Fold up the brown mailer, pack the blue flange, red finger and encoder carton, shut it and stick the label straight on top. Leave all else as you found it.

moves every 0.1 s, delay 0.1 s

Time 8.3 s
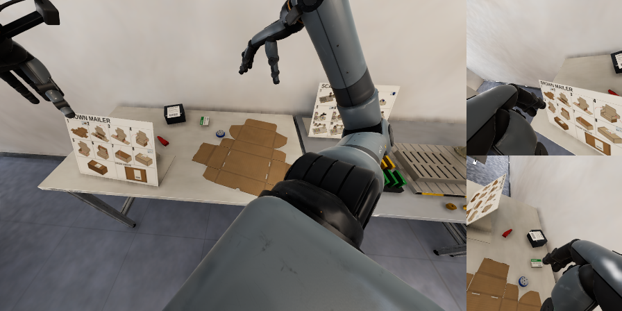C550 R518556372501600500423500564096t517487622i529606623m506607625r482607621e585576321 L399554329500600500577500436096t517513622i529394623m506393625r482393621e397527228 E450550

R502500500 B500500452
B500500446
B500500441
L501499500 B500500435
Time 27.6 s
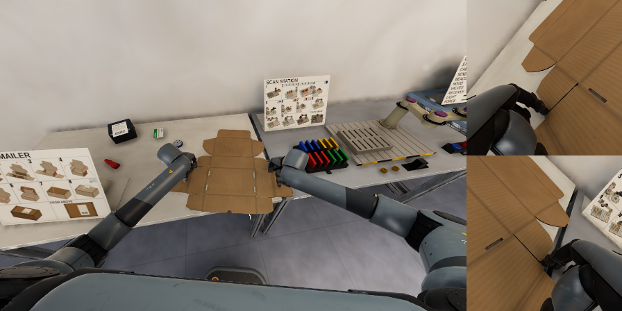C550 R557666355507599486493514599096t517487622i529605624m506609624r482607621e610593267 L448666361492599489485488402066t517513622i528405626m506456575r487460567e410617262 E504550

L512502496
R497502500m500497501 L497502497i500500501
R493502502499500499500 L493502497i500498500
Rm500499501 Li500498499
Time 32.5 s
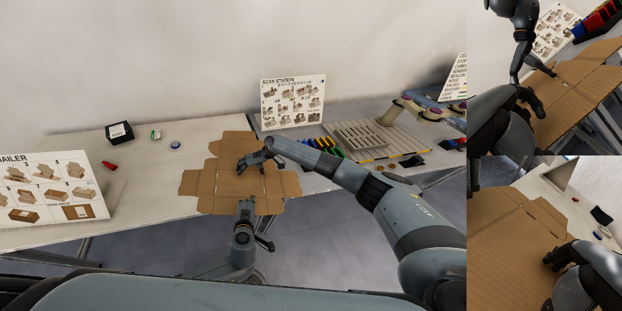C550 R521667360496600501400496503096t517487622i529606623m506607625r482607621e587590291 L514671312504594534489534407028t517484607i527423609m506456575r487460566e427629237 E504550

hold
L500501503
Rm500502500
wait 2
R500510500 L502501502
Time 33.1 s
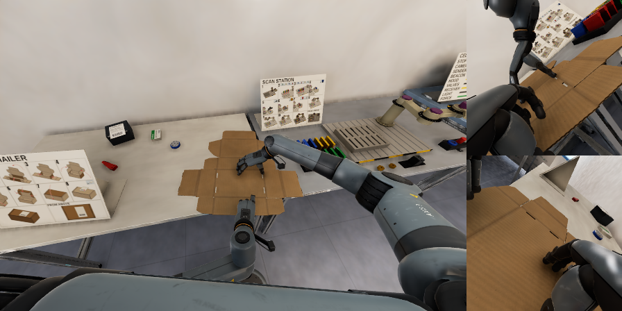C550 R521668360496600501400496503096t517487622i529606623m506607625r482607621e587590291 L514671312504594534489534407028t517484607i527423609m506456575r487460566e427629237 E504550

R500511500 L504501503500499500500
R501512499 L504500506
Rm500503501 L502500509
Rt500503501 L500501508
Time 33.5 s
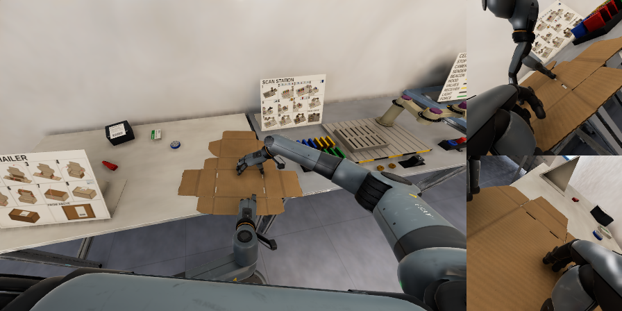C550 R521668361496600501400496503096t517487622i529606623m506607624r482607621e587590291 L516671314504594534490535407028t517484607i527423609m506456575r487460566e429629238 E504550

Rt500504501 L500501506e499500505
L500499505
L499498505
L499495505499499500500
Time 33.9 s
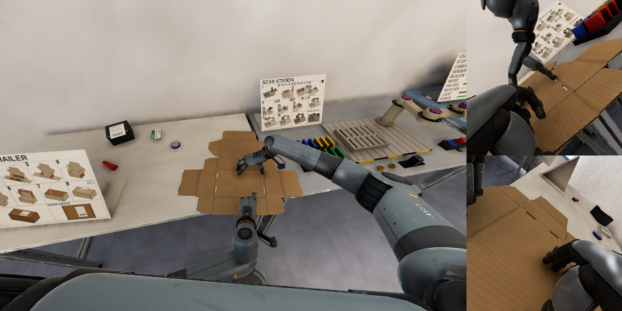C550 R521668361496600501400496503096t517487622i529606623m506607625r482607621e587590292 L516670315504594534490534407029t517485608i527423609m506456575r487460566e429629240 E504550

Rt501504501 L499493506498499500500t500499500
Rt501505501 L500490507497500500500
Rm500502500 L500488508
R500512499 L500485510497500500500
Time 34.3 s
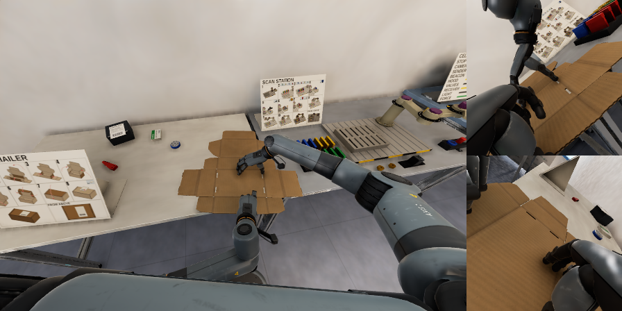C550 R521668361496600501400496503096t517487621i529606623m506608625r482607621e587590292 L516667316504595531490532406030t517486609i527423609m506456575r487460566e430629239 E504550

Rt501506501 L500483512496500500500t500497499
L500482516496500500500t500496498
Rt502506501 L500482519496500501500
Rt503504500m500499500 L500485518497500501500
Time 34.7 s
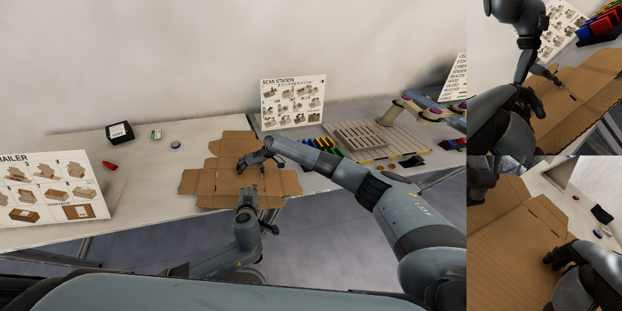C550 R522667362498600501400498504096t515489622i529606623m506610624r482607621e587589292 L516660319503596526490526404030t517487609i527423609m506456575r487460566e432630241 E504550

Rt503503500 L500489515498500500500t500495498
Rt504503501m500498501 L500494510t500496498
Rt504503501m500497501
hold
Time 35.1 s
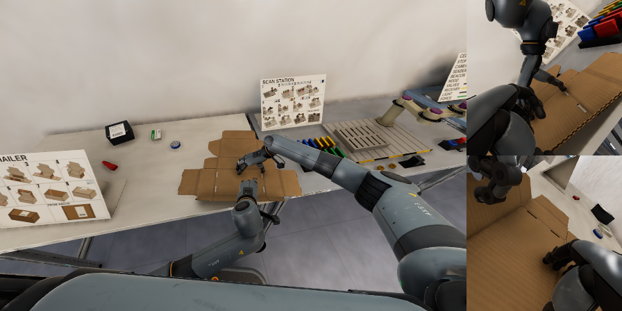C550 R521668361497600501400497504096t516488621i529606623m506609624r482607621e586589292 L516656323503597523490524403027t517483607i527423609m506456575r487460566e435630243 E504550

Rt504504501m500497501
L501501503t500499499
Rt505504501m500496502
R501512496
Lt501499500i500502500
R501511496498500498500m500496502 L499501507501501500500t501500500i499507500
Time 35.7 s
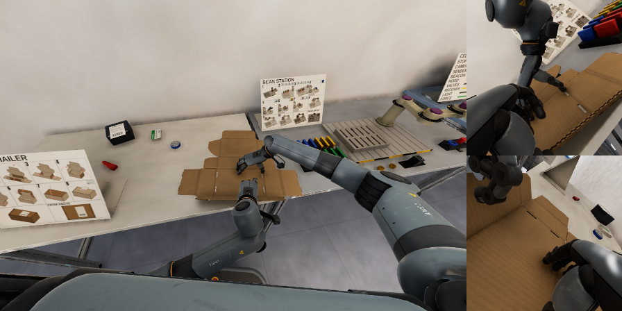C550 R521668361497600501400497503096t516488621i529606623m506609624r482607621e586589292 L516656323503597524490524403026t517483607i527423609m506456575r487460566e435630244 E504550

R501511496498500496500t505504501m500495502 L499500512502502500500i499512500e494499509
L498501516504503500500i499512500
Rt500500501 L498503519505504500500t500498500i500499500
R501512497t497498500m500494502 L497502519506504499500t499495500i500498499m500500498r500499499
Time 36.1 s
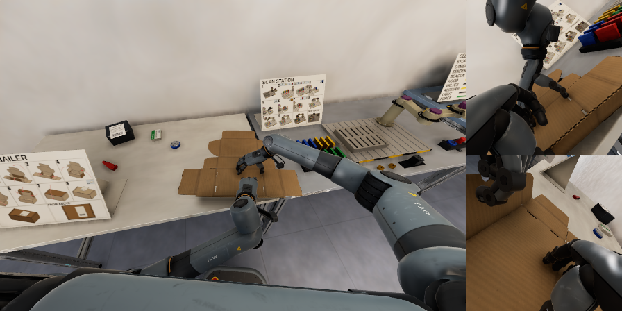C550 R521667361498600501400498504096t521490622i529606623m506608624r482607621e587589292 L516655328505596528486529405021t518483607i526434609m506456575r487460566e432629247 E504550

Rt497498500 L498499517508505498500t500493500i500500499m500500497r500499498
Rt496498499 L499499517510506498500t500492499i500505499m500500497r500500497
L499500518510506498500t500493499i500505499m500500497r500500497
Rt498500499m500495502 L499502518510506497500t500492499i500505499
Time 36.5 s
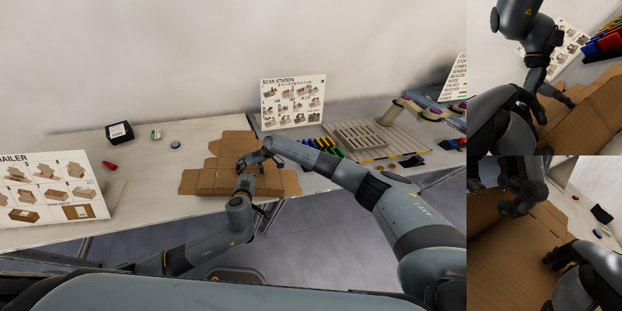C550 R521667361497600501400497504096t518489622i529606623m506607624r482607621e586589292 L516654334509592539480540410016t518479607i526435608m506456572r487460564e429628249 E504550

Rt498501500 L499504517510506497500
Rt499503501 L499507517509505498500t500496499i500500501
Rt499504501 L500509517507504498500i500499501
Rt499505501 L500511517504503498500m500500501
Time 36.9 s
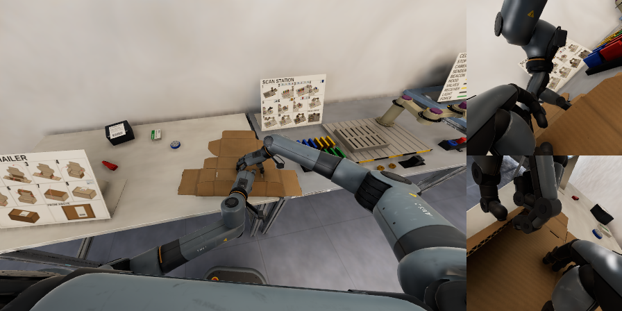C550 R521667361497600501400497504096t517488622i529606623m506608624r482607621e587589292 L516656340515585550475552418011t518474607i525438608m506456570r487459562e425627252 E504550

L499512516502502499500t500496499i500503499e498498511
Rt500504501m500494502 L499510513t500496500
L499508510t500495500i500504499m500500499
Rm500493502 L499503503t500495500i500504499
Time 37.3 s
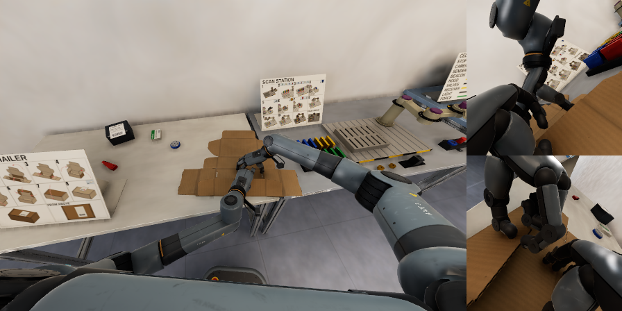C550 R521667361497600501400497504096t517490622i529606623m506608624r482607621e587589292 L516659345518584552473555421006t519471605i525440607m506456571r487459562e424626255 E504550

L499498497499499501500t499495500r500500499
L499494487496497501500t499494499i499504499m500500499
L498491478494495501500t499497500i500501500m500500497r500500497
L498493472489492503500t499502502i500494503m500500505r500500505
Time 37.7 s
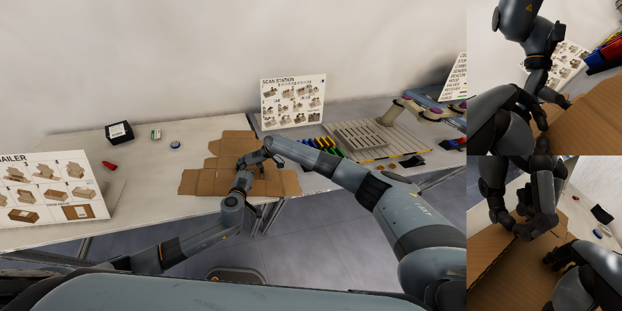C550 R521667361497600501400497504096t517489622i529606623m506608624r482607621e586589291 L516657340516586549475552418000t518465605i525445606m506456570r487459562e424627253 E504550

L499498471484490504500i501492504
Rm500493502 L500502477484492504500i501493504r500500505
L500503485488495503500i500496502
L500502493493497502500e506501500
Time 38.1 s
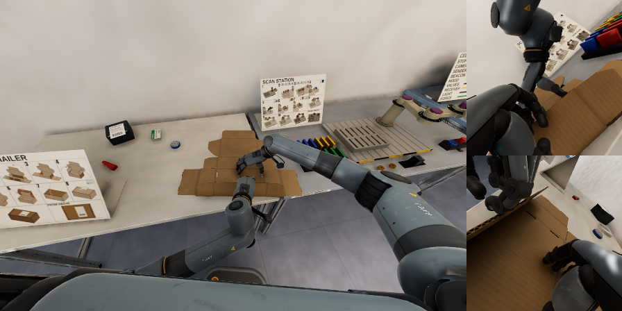C550 R521667361498600501400497504096t517490622i529606623m506608624r482607621e586589292 L515656329507594533484534407005t517468607i525436610m506456575r487460566e429629246 E504550

Le502500502
Li500502500
Rt501503500 Li500503499
Li499504499
Rt501503501m500493503 Li499505499
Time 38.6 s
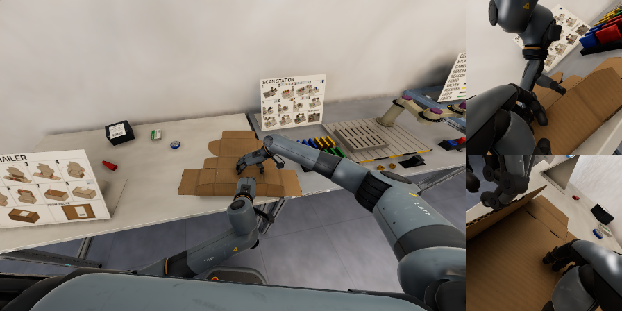C550 R521667361498600501400498504096t517490622i529606623m506608624r482607621e586589292 L515655327506595530485530406006t517468607i526435610m506456575r487460567e431629245 E504550

Rm500492503
Li499505499
hold
Rm500493502
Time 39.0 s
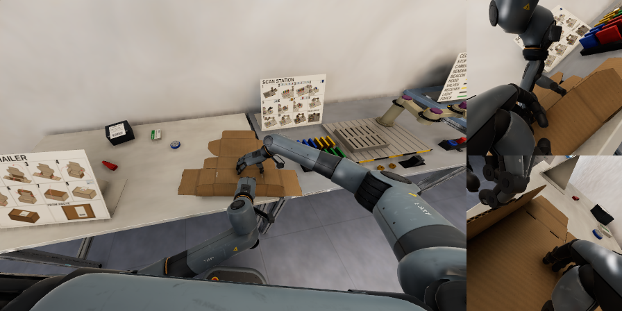C550 R521667361497600501400497504096t517490622i529606623m506607625r482607621e586589292 L515655327506595530485531406005t517468607i525438610m506456575r487460567e431629245 E504550

L499506501i499504498
Rt501502500
hold
Rm500493501
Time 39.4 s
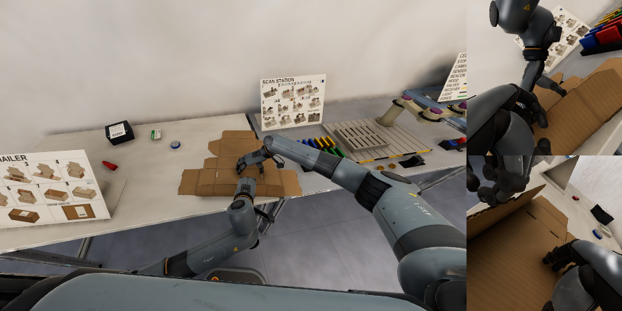C550 R521667361497600501400497504096t517491622i529606623m506607625r482607621e586589292 L515655327506595530485531406004t517468607i525439608m506456575r487460567e431629245 E504550

hold
hold
Li500503500
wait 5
Li500503500
hold
Rm500492503
hold
hold
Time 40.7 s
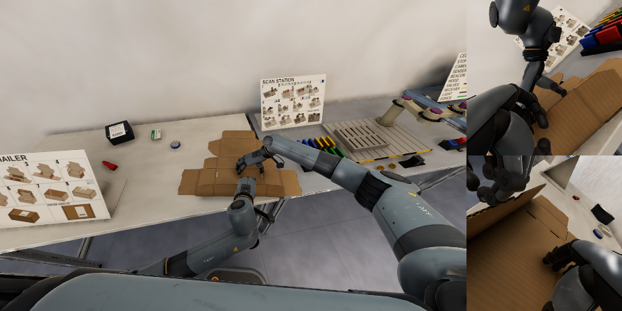C550 R521667361498600501400498504096t517490622i529606623m506607624r482607621e586589292 L515655327506595530485531406004t517468607i525439609m506456575r487460567e431629245 E504550

Li500502499
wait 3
Li500502500
Rm500493502
hold
hold
Rm500493501
hold
hold
Rt501502501
hold
